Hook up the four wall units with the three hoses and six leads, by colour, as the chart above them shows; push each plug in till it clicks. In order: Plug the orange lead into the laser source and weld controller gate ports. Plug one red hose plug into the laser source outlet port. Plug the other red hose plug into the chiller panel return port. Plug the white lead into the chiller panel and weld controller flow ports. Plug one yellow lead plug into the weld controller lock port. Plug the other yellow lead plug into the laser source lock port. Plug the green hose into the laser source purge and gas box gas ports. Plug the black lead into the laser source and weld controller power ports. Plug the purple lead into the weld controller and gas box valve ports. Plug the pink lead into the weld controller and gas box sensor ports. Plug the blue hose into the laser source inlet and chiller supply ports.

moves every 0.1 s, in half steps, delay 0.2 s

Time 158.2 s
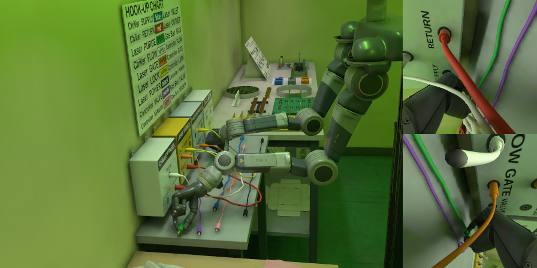C520 R503678686519571568406494533002t514535624i516559625m506545563r490542556l478542551e594645656 L468678536481571432598506479003t513466624i517441626m507455563r490457556l478458551e580649558

R551446494492468497500t502512496i502488496 L552448502506518495500
R571452490490468497500t501514495i502485494 L574454496509522492500t502485495i502513495
R588458485488468496500t502516494i503483493 L595460492510528490500t501483494i502516494
R596460484486466495500t502519493i503481492 L603464491511532489500t502481493i503519493
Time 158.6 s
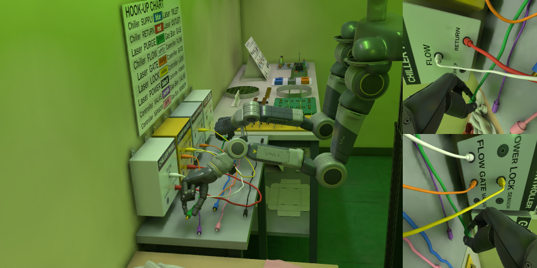C520 R512666685503574567400496509003t515535624i516560625m506545562r490543556l478542551e607651658 L477666537475574438594504467004t515467625i516441626m507455563r490457556l478458551e586651557

R598462485485466493500t503522492i504479492 L605466492511532489500t502479492i503521491
R595468482486468495500t503524490i504477490 L602468496509532489500t503477491i504524490
R593472481488468493500 L599472496509534489500t503475490i505526488
R595474482488466493500i501476489 L599476496509534489500
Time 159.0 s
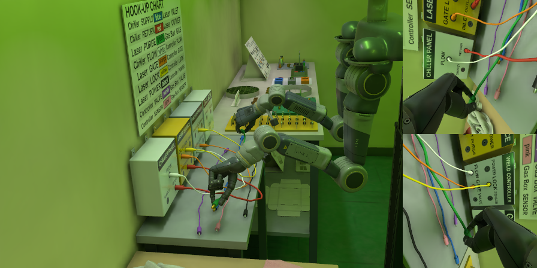C520 R532657681489580559401499483002t515535624i519560625m506545562r490543555l478542550e626655659 L499659536467580451584501446003t514466624i516441626m507455563r490457556l478458551e600655555

R594476479489466494500t503522491 L599478496509534489500
R593478478491468493500 L599480496507536488500
R590480481491468493500 L595480498506536489500
R580482488492466494500 L584480509505534491500
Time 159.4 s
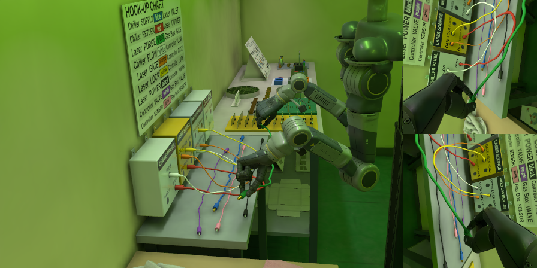C520 R552652676478585548409500458002t514536623i518560625m506545562r490543555l478542550e642655656 L521653537461585465567499425002t514466624i517441626m507455563r490457556l478458551e609656555

R565482495494466495500 L572480525503536492500
R544482506497466498500 L553476546501536496500
R524482518497466500500 L535472565498534499500
R500482530500468503500 L513470584496534502500
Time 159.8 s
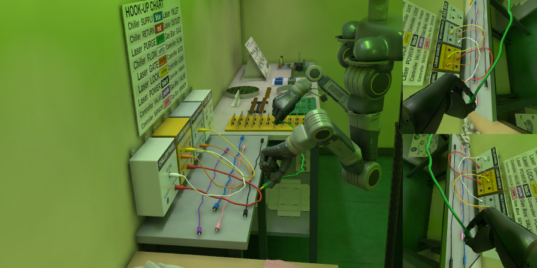C520 R567647673469587537423500436002t513536623i518560625m506545562r490543555l478542550e651653651 L538649541457588478543498410002t514466624i517441626m507455563r490457556l478458551e611656556

R481484538502472504500t505522491 L495468595494532505500
R470486542504476505500 L482470598492526507500
R461488543504478508500t505515494i501483493 L474470596492522507500t504477491i503524489
R457488543504480508500t504509497i499489496 L468472594494522508500t504475490i504526488
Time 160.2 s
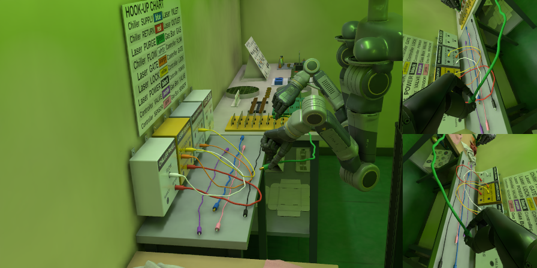C520 R566643680458586530440499420002t513536623i518560625m506545562r490543555l478542550e637655654 L539642560450585485520495402002t514466624i517441626m507455563r490457556l478458551e609656555

R454488543505482506500 L465474591494520511500
R451490540505484506500i501490497 L463478590493518509500t505475490
R451494540504484508500 L461480589494518508500
R448496541504484508500 L459486585495516509500
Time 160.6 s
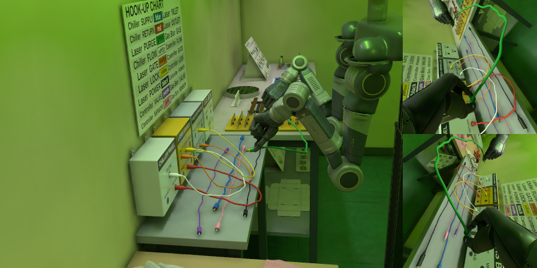C520 R555641689449582526453499412003t515534624i516560625m506545562r490543555l478542550e621655662 L531636581443581488505489401002t513466624i516441626m507455563r490457556l478458551e597654555

R448498538504486508500 L458490581495516509500
R446500537505486506500t500510497 L456496577494516508500
R445504536505486506500 L452504572494514508500
R444510533504488505500 L449512566495514506500
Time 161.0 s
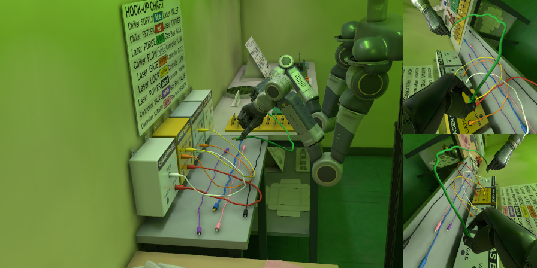C520 R542640698442578522464499407003t516535624i516560625m506545562r490543555l478542550e611651669 L521633601437577492493484402002t514466624i516441625m507455563r490457556l478458551e585651558

R446514531504490505500t500513496i502486495 L449520559496512505500
R446518527502492504500t501515495i503484494 L449528549499510504500
R446522521502494504500t501517494i503481493 L448536541499508504500
R447524517502496501500t502520493i504479492 L447544532498506503500
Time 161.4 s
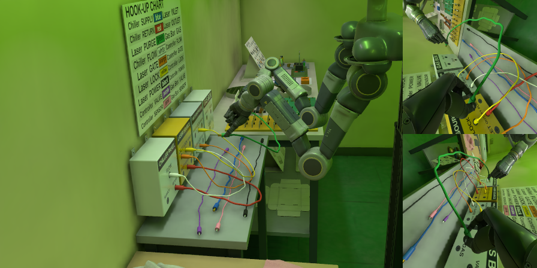C520 R529643706437576518473500404003t514535624i516560625m506545562r490543555l478542550e603647675 L509637615433574495484479403002t514466624i516441625m507455563r490457556l478458551e577647562

R448526515502496501500t502522491i504477490 L450548525
R451528515t502523491i503476490 L450548522499504502500
R451528515502498501500t504523491 L452548523
R456524511 L457544520499502502500
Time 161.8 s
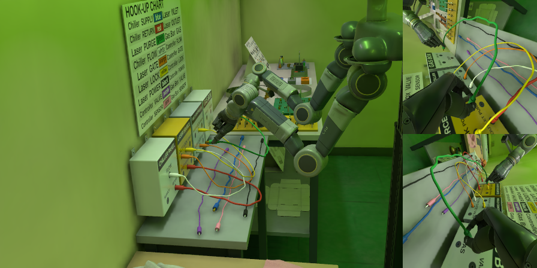C520 R517649710436575516476500403002t512535623i516559625m506545562r490543555l478542550e598643679 L497646623432573496481477405002t514466624i516441625m507455563r490457556l478458551e573645564

R465518509499498502500 L465536513499502502500
R482510504 L481520505502502501500
Rt505520492i502480491
R504496498502500501500t505518494i502482493 L501500496t504478492i504523490
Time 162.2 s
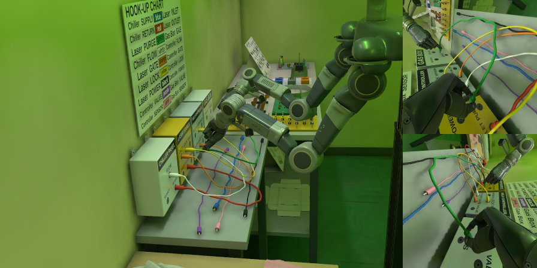C520 R507655713435575514478500402002t512535624i517559625m506545562r490543555l478542550e594640682 L488655628432573496479475405002t514466624i516441625m507455563r490457556l478458551e570643566

Rt504510497i502490496 Lt503486495i503515494
R501498498t503510497 Lt502489497i501513496
Ri501490496 Li500513495
Rt501510497 Lt503488497
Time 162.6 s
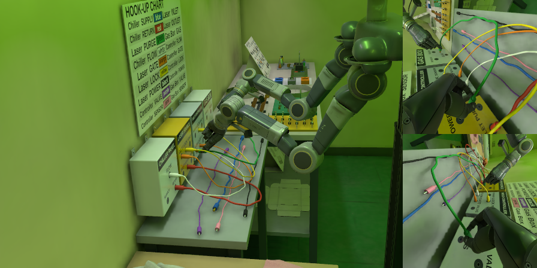C520 R507655713435575515478500402003t514534624i517560625m506545562r490543555l478542550e593639682 L488655628431573497479476405003t514466624i518441626m507455563r490457556l478458551e570643565

Lt503487496
hold
hold
hold
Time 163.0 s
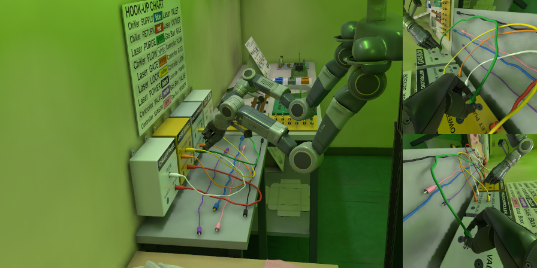C520 R507655713435575515478500402003t514534624i516560625m506545562r490543555l478542550e593639682 L488655628431573497479476405004t514467625i516442625m507455563r490457556l478458551e570643565

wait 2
R498510499500500497500 L499510494500502500500
R496524499499498494500t501512496i502488496 L497524490t502486496
R496530499499498494500 L494530488500502497500i502513495
R496530499499500494500 L493530489
